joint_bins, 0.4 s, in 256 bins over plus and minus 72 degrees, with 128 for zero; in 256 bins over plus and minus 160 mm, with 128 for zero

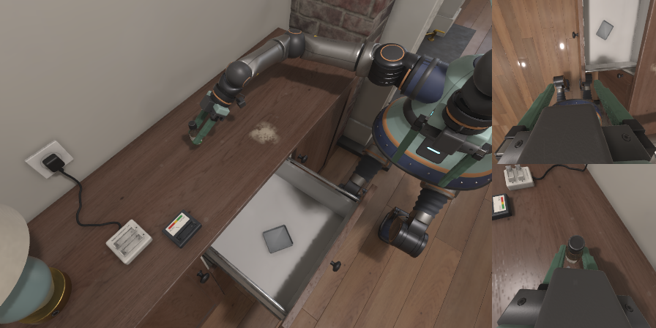R joints 78 81 -66 87 -115 65 -147, 537 -580 287, 62 -29 -73, -42 -91 0, 31. L joints 141 -6 -113 53 146 -102 54, 409 -35 464, 0 0 -100, 0 -100 0, 80. Torso joints 147. Camera 842 -100 932, -41 -38 -83, -63 78 -4

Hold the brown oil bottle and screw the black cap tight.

125 131 129 158 122 134 148 0 128 128 128 128 128 129 130 133 128
